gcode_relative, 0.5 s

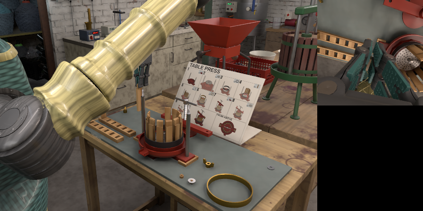R 774 37 244, 0 1 -100, -20 -98 -1, 6. Base. Camera -211 -692 652, 77 50 -39, 55 -84 0

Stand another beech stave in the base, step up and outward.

G91 G1 X-39.0 Y-93.2 Z18.1 A0.0 B0.0 C0.0 S0.1
